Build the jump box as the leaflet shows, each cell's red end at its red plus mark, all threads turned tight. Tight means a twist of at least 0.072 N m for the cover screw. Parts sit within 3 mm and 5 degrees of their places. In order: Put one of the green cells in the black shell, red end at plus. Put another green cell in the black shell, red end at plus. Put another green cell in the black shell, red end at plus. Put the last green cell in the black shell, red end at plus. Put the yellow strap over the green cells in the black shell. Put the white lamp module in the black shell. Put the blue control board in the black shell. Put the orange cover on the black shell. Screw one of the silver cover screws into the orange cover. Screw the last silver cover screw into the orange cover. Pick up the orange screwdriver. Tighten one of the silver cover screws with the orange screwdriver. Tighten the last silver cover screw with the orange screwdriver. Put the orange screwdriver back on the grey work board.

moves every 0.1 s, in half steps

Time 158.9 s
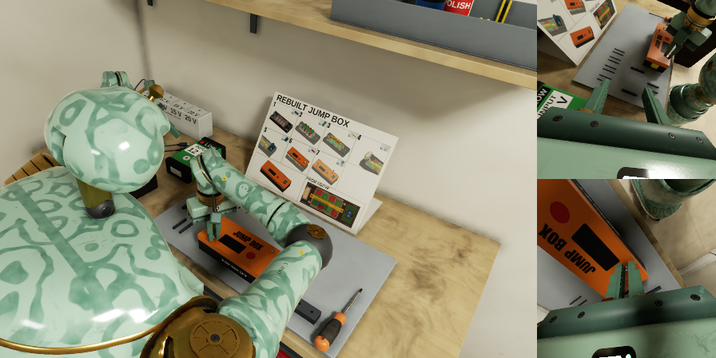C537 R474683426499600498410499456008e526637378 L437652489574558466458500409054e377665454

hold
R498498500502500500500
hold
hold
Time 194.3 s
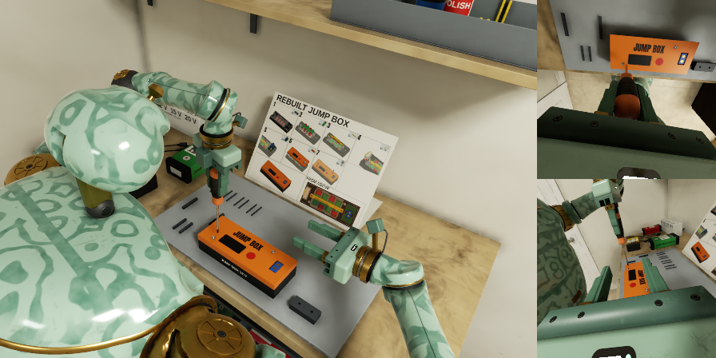C537 R526644398419505559559500581050e563636293 L479642425499600500576501435029e422604467

L532496492503406496500e517464485
L533498490503402496500
L533500490502402498500
L533498490502402498500
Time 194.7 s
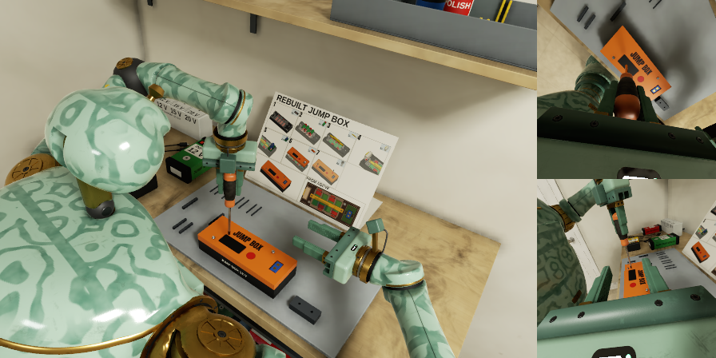C537 R526644398419505559559500581050e563636293 L487642423499600501600501505029e427595463

L533498490502400498500
L532498492504400499500
L533498490505402497500
L533498490503402496500
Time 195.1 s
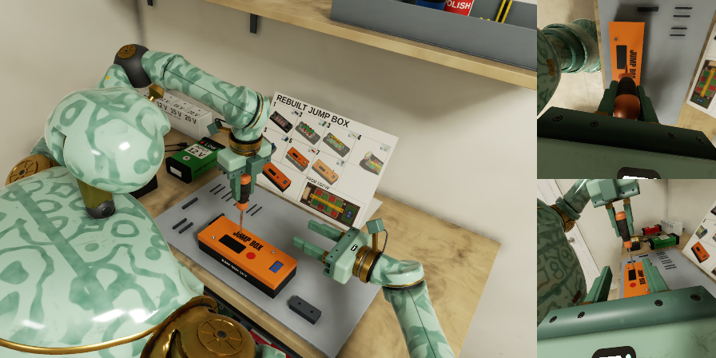C537 R526644398419505559559500581050e563636293 L494642421499600502569500572029e431584456

L533498490503402496500
L533500490503402496500
L533500490503402496500
L533498490502400498500
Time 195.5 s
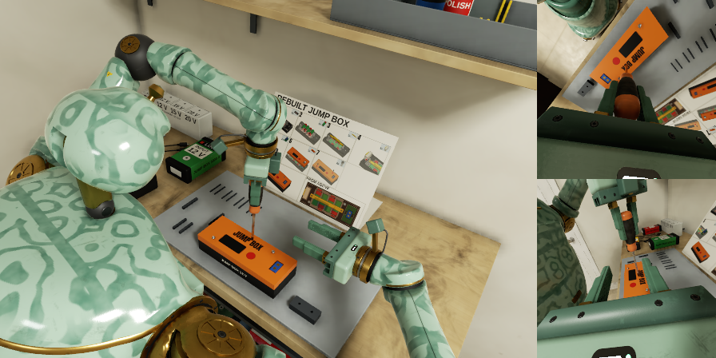C537 R526644398419505559559500581050e563636293 L502642419498600501500499600029e437576447

L532498492502402498500e526480464
L535500491503402496500e527500479
L535506491503402496500e529514488
L533510490503406496500e528518491
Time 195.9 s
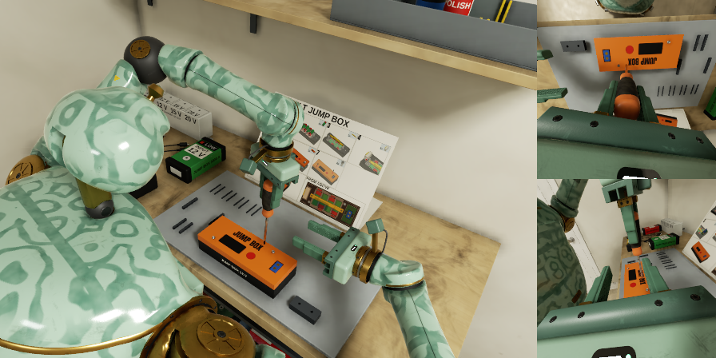C537 R525644397419505559559500581050e563636293 L509643418498600501439498579029e443575441

L526510491501422496500e522514492
L518506493501444496500e515510495
L509502496500468498500e510512502
Le505510505
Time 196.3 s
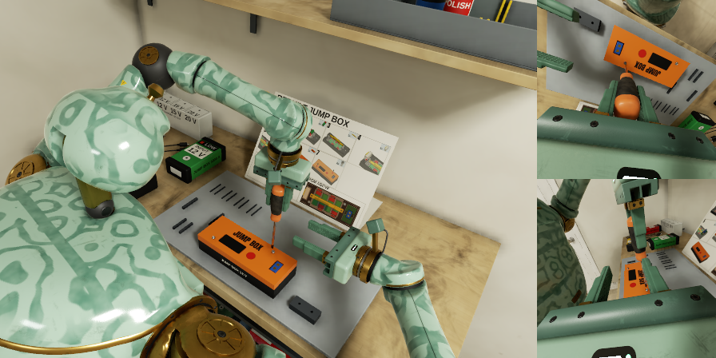C537 R526644397419505559559500581050e563635293 L513645416499600500410499544029e447577440

L498500500500498500500
hold
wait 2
L500498498
L503498496
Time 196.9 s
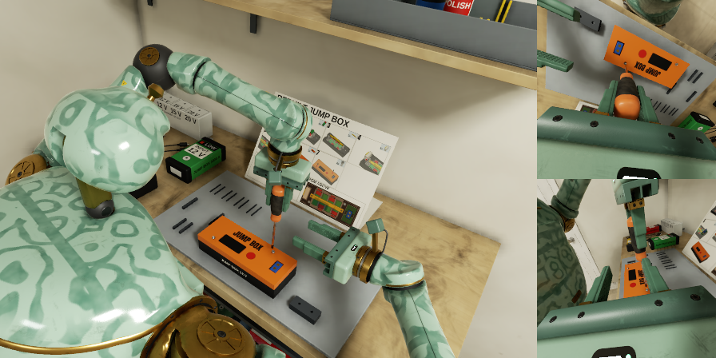C537 R526644398419505559559500581050e563636293 L513645416499600500410499544029e447578441

L503502496
L502506498
L502510498
L500514500
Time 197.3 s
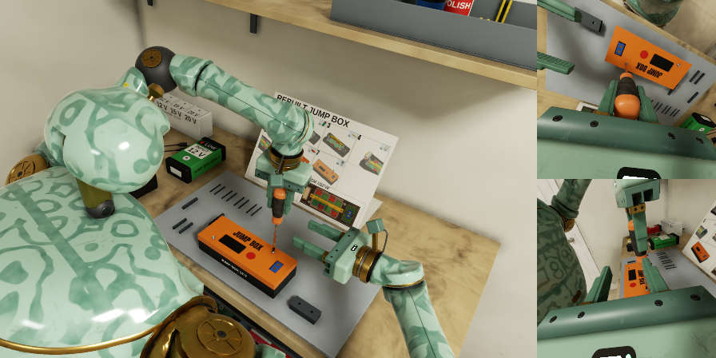C537 R526644398419505559559500581050e563636293 L514647416499600500410499544029e448579440

L498512500
L498508500
hold
hold
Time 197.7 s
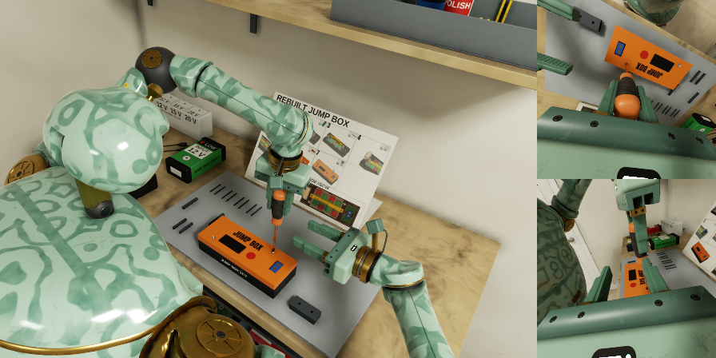C537 R525644397419505559559500581050e563636293 L514647416499600500410499544029e448579440

hold
L498510498500520500500
L498510498500542500500
L499510496498564502500
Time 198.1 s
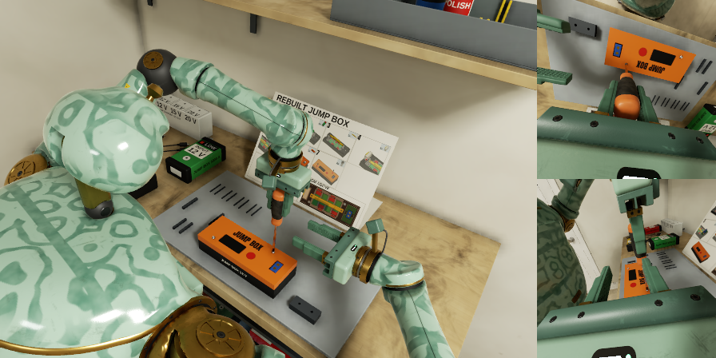C537 R525644397419505559559500581050e563636293 L514647415499600501421498562029e449581441

L499508496498582502500
L497508493496592501500
L497508493496594501500
L495508493496592501500
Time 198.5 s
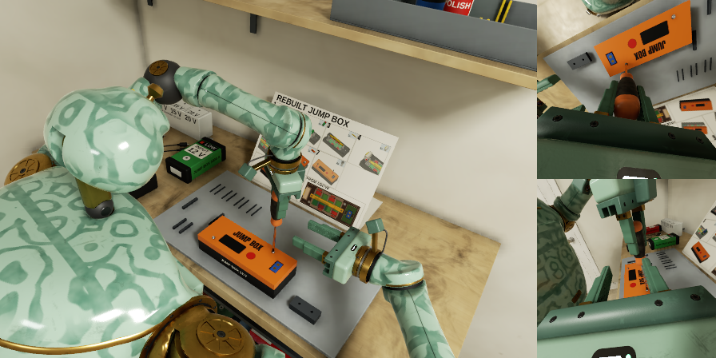C537 R525644398419505559559500581050e563636293 L514647415500600503478497597029e450588445

L495508493495592503500
L495508493495594503500
L493508493493594503500
L493508494493592503500
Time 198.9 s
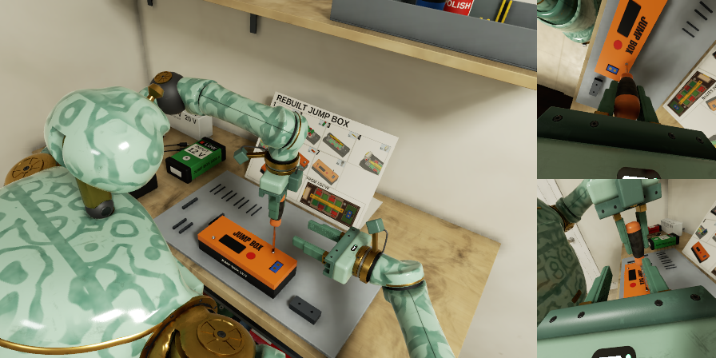C537 R525644398419505559559500581050e563636293 L513647415501600504546496589029e450596449

L493506494495592505500
L493504496495592505500
L493504496495592505500
L492504498495594505500e507552507
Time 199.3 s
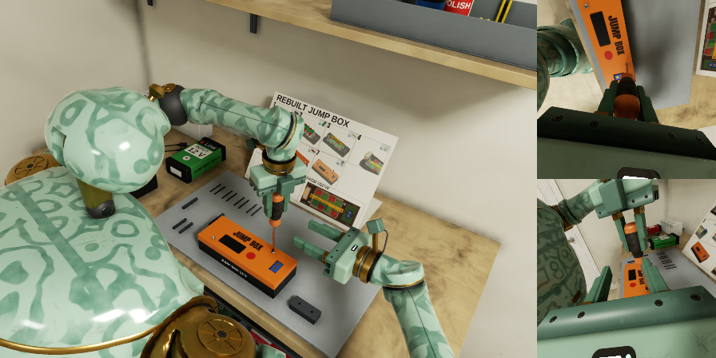C537 R526644398419505559559500581050e563636293 L512648415502600503592497539029e451604451

L492504498495594505500e507554506
L494504499497592505500e508548502
L494502499497592505500
L496502501497594505500e504530499
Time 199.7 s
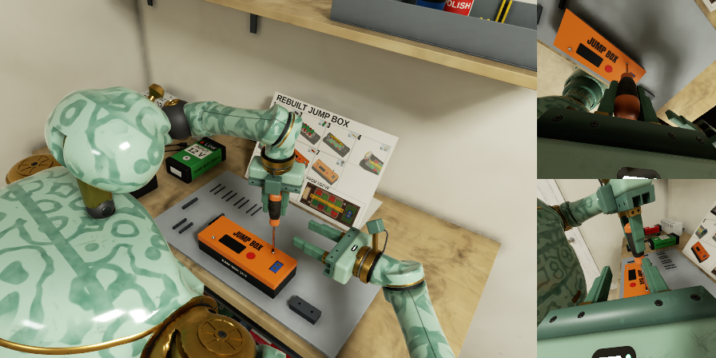C537 R526644397419505559559500581050e563636293 L511648416502600501595498470029e452614452

L495502503497594505500e500516502
L495502503497592504500e500506502
L498502502499592504500e500502500
L500502502499592506500e500498498
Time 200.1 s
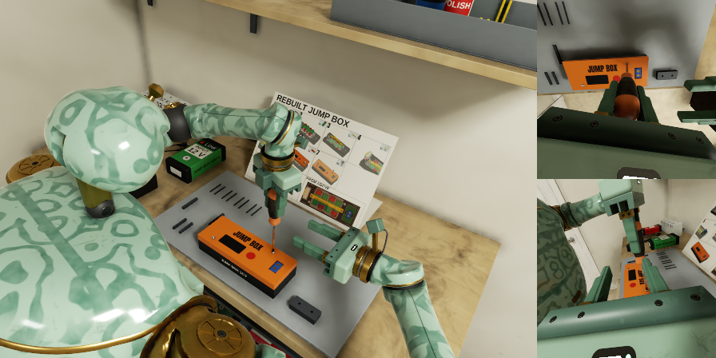C537 R526644398419505559559500581050e563635293 L511648417502600500553499415029e452616452

L500502502499592504500e502500498
L500502502499592504500e502502498
L502502502499592504500e502498498
L502502502499592504500e502496498
